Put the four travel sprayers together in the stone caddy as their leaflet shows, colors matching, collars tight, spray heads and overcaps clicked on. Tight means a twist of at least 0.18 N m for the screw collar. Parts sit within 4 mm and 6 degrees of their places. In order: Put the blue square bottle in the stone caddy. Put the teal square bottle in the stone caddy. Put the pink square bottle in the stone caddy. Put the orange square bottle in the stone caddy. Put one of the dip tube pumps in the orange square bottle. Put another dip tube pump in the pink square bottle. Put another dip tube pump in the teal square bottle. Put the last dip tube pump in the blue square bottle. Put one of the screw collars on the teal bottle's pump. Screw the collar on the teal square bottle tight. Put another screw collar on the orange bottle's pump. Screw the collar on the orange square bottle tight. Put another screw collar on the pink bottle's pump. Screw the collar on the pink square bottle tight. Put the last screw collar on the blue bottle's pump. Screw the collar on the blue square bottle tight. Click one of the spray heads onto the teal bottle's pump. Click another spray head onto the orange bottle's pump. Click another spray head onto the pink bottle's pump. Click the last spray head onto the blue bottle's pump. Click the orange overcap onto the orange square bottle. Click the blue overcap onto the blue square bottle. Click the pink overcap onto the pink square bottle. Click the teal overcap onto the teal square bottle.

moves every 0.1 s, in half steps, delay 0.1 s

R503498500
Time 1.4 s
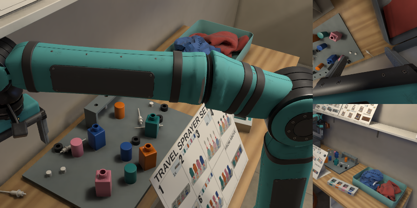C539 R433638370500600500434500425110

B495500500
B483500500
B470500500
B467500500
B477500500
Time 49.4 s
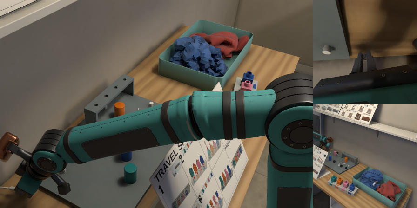C539 R413697391445583510483500402012

R605426558496500473500
R631454571495500465500
R642470577493500459500
R646478580492500456500
R649480579492500452500
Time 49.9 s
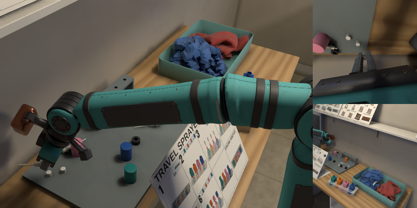C539 R434682402461592507483500401012

R649478579492500448500
R649478579491500446500
R649478579491500444500
R648478578491500443500
R648476577493498442500
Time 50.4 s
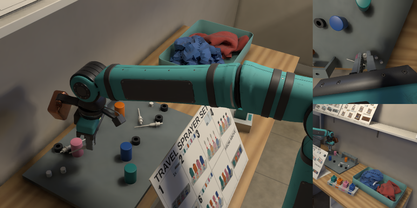C539 R464678419496600500483499401012

R647474577491498443500
R647474579492498443500
R647472579492500442500
R648472579493500444500
R647470578493500446500
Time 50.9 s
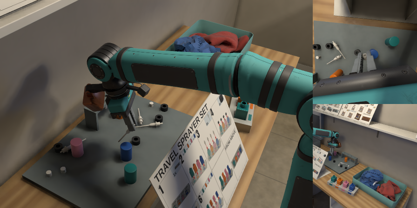C539 R494674435534594494484499401012

R646470579492500450500
R646470582494498453500
R646470582495498457500
R644470582495498461500
R643472581495498469500
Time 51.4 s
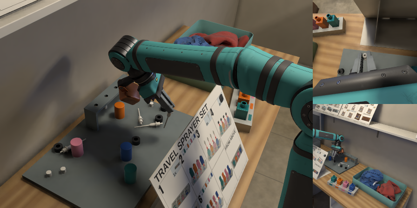C539 R524668451564576489483500401012

R642472582498498477500
R641474582499498485500
R638476583
R638476584
R638476584
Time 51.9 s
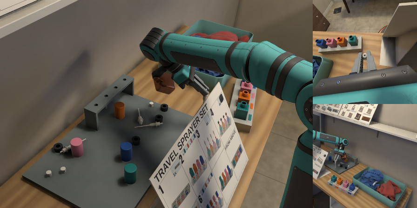C539 R553662468575565487483499401012

R638476584
R636478582
R627480576
R614482569
R591484554
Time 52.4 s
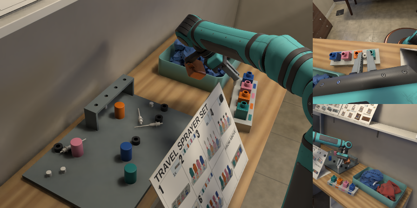C539 R581658486575565487483499401012

R567488541
R538492522
hold
R505496503
hold
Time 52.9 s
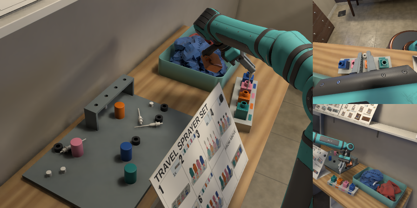C539 R594656494575565488484500401012

hold
hold
R498508498
R497518497
R497528497
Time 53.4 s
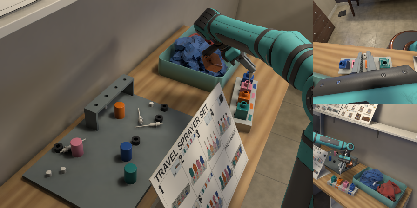C539 R594656494575565488484500401012

R498534498
R500542498
R501552496
R501556496
R500554498
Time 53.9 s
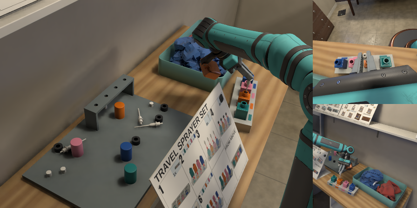C539 R594665494575564488484500401012

R500550498
R500544498
R499536496
R499528496
R498520498
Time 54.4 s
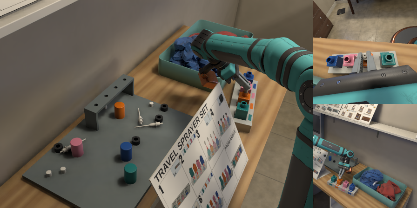C539 R594675494575564488484500401012

R500516498
R500510498
hold
hold
hold
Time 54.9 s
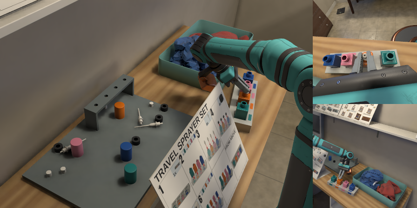C539 R594678494575565488484500401012

R500496498500502500513
hold
hold
hold
R500494498
R500472498
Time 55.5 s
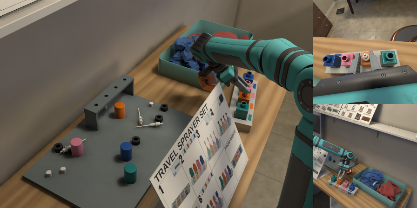C539 R594678494575565487483500401025

R495448497502496502500
R464438488503482507500
R425446478501466513500
R392474472500450518500
R373502470500440523500
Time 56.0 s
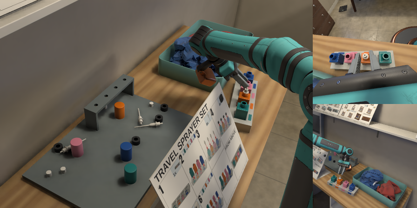C539 R589670493574567494492500400025

R369522469497432525500
R369530469495426526500
R371532468491424527500
R374532468488422528500
R375532467484420528500
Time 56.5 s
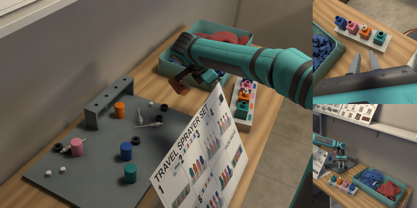C539 R563673487557578524539499408025

R378532465480420525500
R377530465479420522500
R376530463477420520500
R373532460475422517500
R373532458474422515500
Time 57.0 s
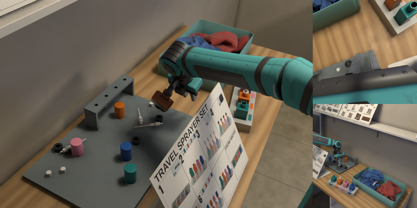C539 R537680480526590536582499443025

R370532455472424512500
R369532454473426507500
R375530454474436505500
R383528458478446502500
R406522466484460503500
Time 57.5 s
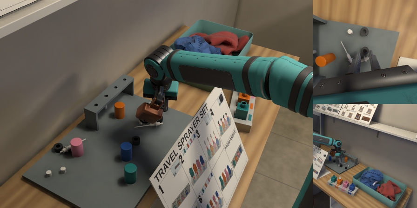C539 R510687471503597525600499493025

R429518473490472501500
R458510483494484501500
hold
hold
hold
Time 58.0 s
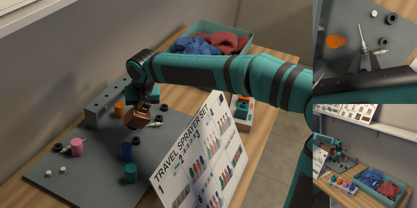C539 R496690466498598518599500513025

hold
hold
hold
R502498500
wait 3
R506498499500512502500
R511498498499528504500
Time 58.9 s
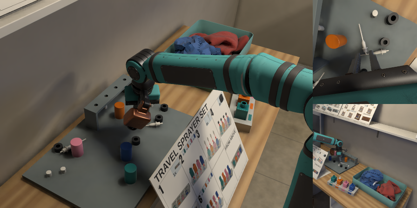C539 R496690466498598517599500513025

R515496495501548506500
R517496495501562506500
R518496496501572506500
R518496496502578508500
R518496496503582508500
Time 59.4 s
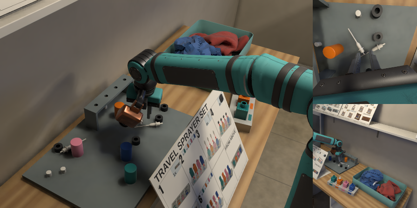C539 R499690466501598518597504475025

R518496496504582507500
R518496496505582507500
R519496497505580506500
R518496495508582505500
R519496495508580504500
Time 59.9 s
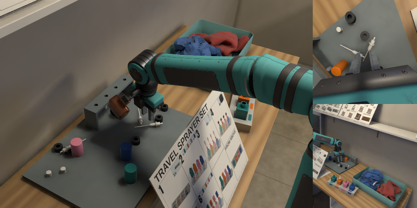C539 R502690465506598518566510425025

R518496495507576504500
R518496496508566503500
R518496497505552503500
R515496496504538500500
R510498497502524501500
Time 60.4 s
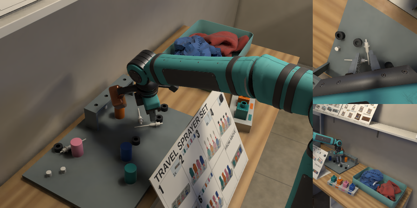C539 R506690465513597518523515404025

R505498497
hold
hold
hold
R500516500
R500534500
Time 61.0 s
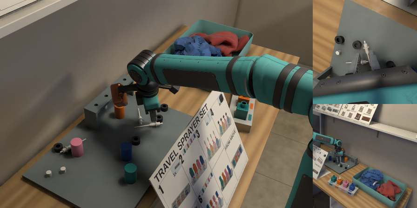C539 R507690464515597518515515402025

R500546500
R500542500
R502532499
R502522499
R502516499
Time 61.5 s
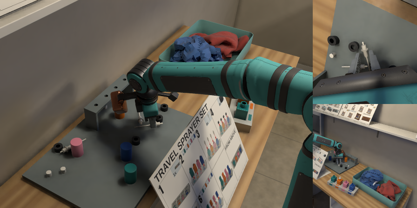C539 R507698465515597518515515402025

R501510498500500500483
hold
hold
hold
R499500496
R487496480
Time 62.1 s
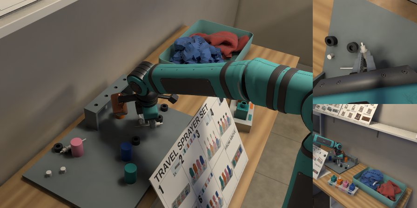C539 R507700465515597518515515402011

R470486463500498500500
R459458450500490500500
R459428446498480499500
R458406443496468499500
R457400438494458498500
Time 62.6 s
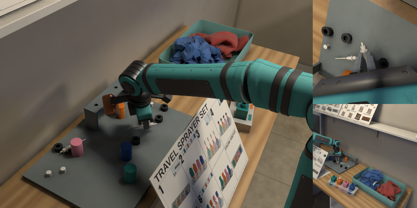C539 R500693457514597518522515404011

R446422422492450497500
R435448405490446498500
R426476392491442495500
R422490388492442495500
R422498385492440494500
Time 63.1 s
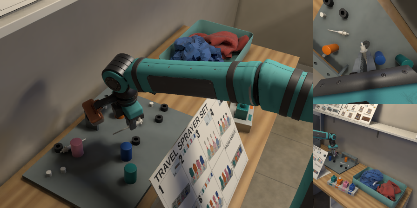C539 R487680439510598518556509418011

R421506384491442495500
R421518385492444494500
R424532389494446495500
R433548401494454494500
R445558416495462496500
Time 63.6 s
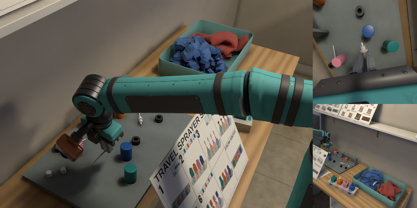C539 R471683416507598517585503447011

R461560439497474497500
R476552460497482499500
R488532479
hold
hold
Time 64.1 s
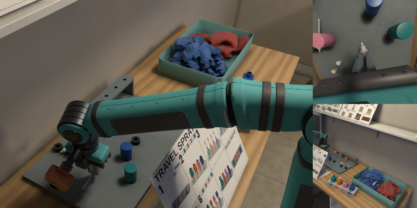C539 R464693405507598517592500461011

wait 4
R503498501
hold
hold
R503508501
R503518501
R503526501
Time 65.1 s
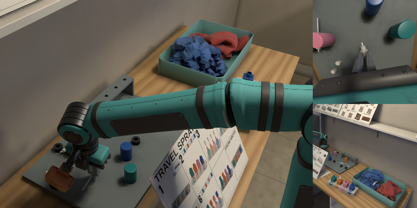C539 R464695405506598516592500461011

R502524499
R502518499
R502512499500498500500
hold
R503502501500500500515
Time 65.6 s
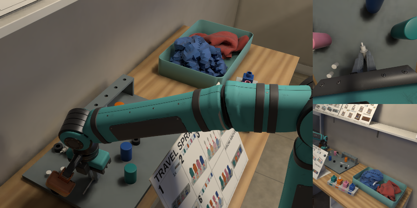C539 R464699405507598516592500462011

hold
hold
R502498499
hold
hold
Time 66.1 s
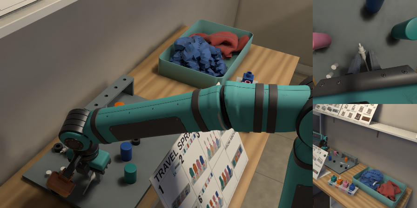C539 R464700405507598516592500462026

hold
hold
hold
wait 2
R502474499496500501500
R503456501490498503504
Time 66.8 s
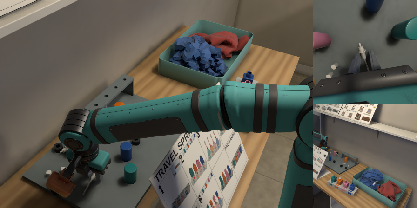C539 R464700405507598516592500462026

R504448505472498511500
R504458511452496520500
R505472515433496527500
R503480518426494530500
R503482521428494529500
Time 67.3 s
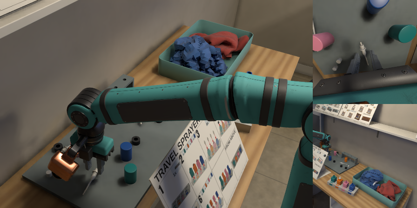C539 R464692406498600493593499463030

R504484521436496525503
R504486519449496519500
R505488516462498514500
R502492511477498508500
hold
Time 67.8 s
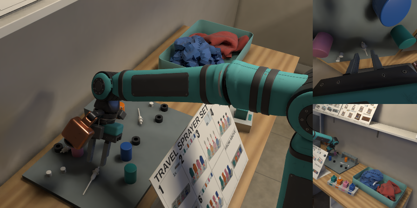C539 R464690410483586452594500467033

R503496500497500502500
hold
hold
hold
hold
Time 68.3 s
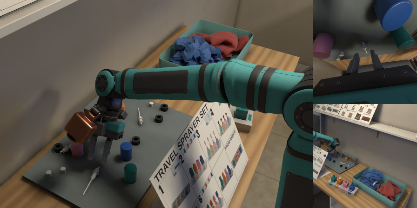C539 R465689411481583447594500467033

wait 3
R502498499
hold
hold
R500518497
R500536497
R500548497
R502544499
R502534499
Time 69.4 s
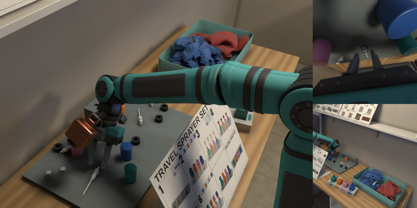C539 R464695411481583447594500467033

R502524499
R502516499
R502508499500500500476
R502504499
hold
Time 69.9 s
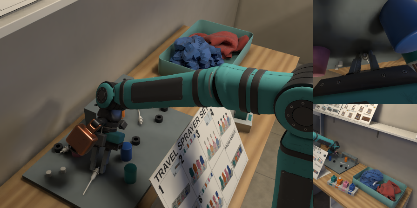C539 R464700411481583447594500467013

hold
R502494499
R502474499500500500496
R507446503
R527422517
R554412538
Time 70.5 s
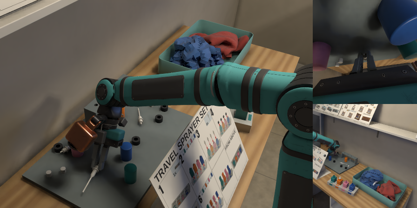C539 R465695411481583447594500467012

R585424560
R609440577
R623458586
R629466590
R629470589502500496500
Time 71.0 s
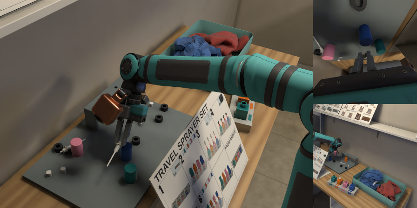C539 R484682425480583447594501467012

R630472591505500496500
R628474592514504492500
R631476596526506488500
R629476597537510483500
R630476599545512480500
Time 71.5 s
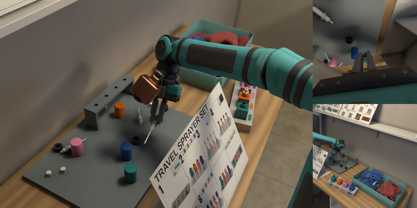C539 R510676444482587455593500464012

R627476599552516476500
R628474599555516475500
R626474599558516471500
R625472598559518470500
R625472597559518466500
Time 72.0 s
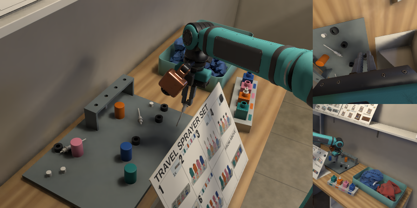C539 R537672465495599490589500454012

R625470596559518466500
R627468597558518464500
R627466596556518464500
R628466595555518462500
R627464594553516462500
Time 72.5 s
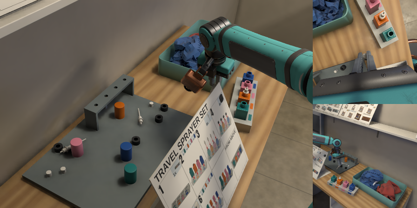C539 R563666485520594528582500442012

R629462595549516462500
R629460594546514465500
R622464587537512469500
R608468576530510474500
R585474560522508480500
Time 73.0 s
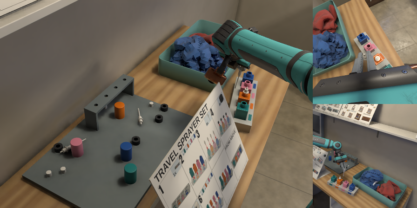C539 R589658504545574551575500434012

R564480545516506485500
R538488526510502492500
hold
hold
hold
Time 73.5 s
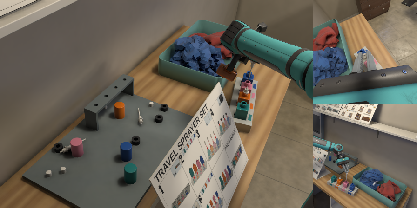C539 R599656512552565555573500432012

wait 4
R499496498
hold
hold
hold
R500508496
R500516496
R499526496
R499532498
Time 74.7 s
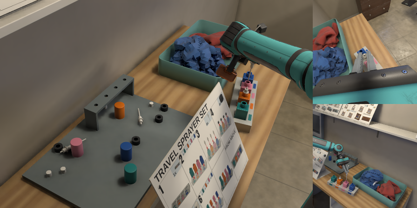C539 R599657512552565556573500432012

R499542498
R501552497
R501556497
R501554497
R501550497
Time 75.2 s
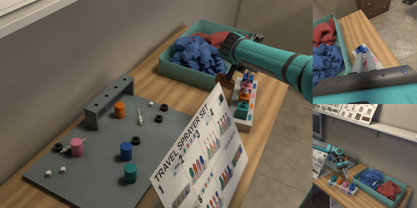C539 R599666512552565556573500432012

R501544497
R501536497
R499530496
R499522498
R499516498
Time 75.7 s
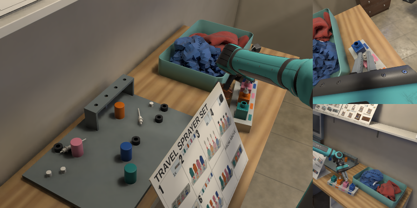C539 R599676512552565556573500432012

hold
hold
hold
hold
R501498497500500500513
hold
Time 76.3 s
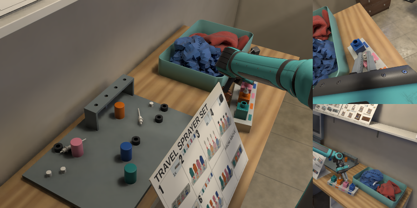C539 R599678512552565556573500432012

hold
hold
R499484496
R499460496
R480442488497498503500
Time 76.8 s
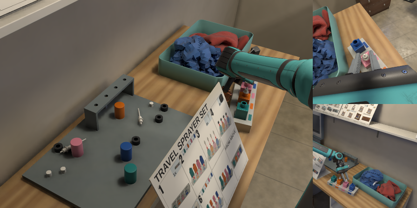C539 R599677512552565556573500432025

R449440475489492511500
R411458460479484519500
R383488447469476525500
R367512441462470529503
R361530438456468531500
